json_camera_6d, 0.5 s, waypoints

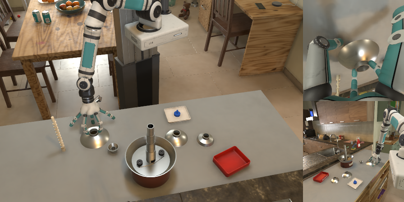R -308 136 1442, 7 91 42, 22 39 -89, 95, tips 0 -54 146, 112 -36 129, 30 48 146, -30 48 146, -112 -36 129. Base. Camera 1096, 0 -74 -67
{"arm": {"position": [-0.308, 0.136, 1.442], "rotation": [0.972, -0.159, 0.172, 0.222, 0.392, -0.893], "gripper": 0.095, "thumb": [0.000, -0.054, 0.146], "index": [0.112, -0.036, 0.129], "middle": [0.030, 0.048, 0.146], "ring": [-0.030, 0.048, 0.146], "little": [-0.112, -0.036, 0.129]}, "base": [0.000, 0.000, 0.000]}

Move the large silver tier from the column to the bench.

{"arm": {"position": [-0.307, 0.136, 1.444], "rotation": [0.972, -0.159, 0.171, 0.221, 0.389, -0.894], "gripper": 0.117, "thumb": [0.000, -0.073, 0.146], "index": [0.112, -0.036, 0.129], "middle": [0.037, 0.052, 0.146], "ring": [-0.037, 0.052, 0.146], "little": [-0.113, -0.036, 0.129]}, "base": [0.000, 0.000, 0.000]}
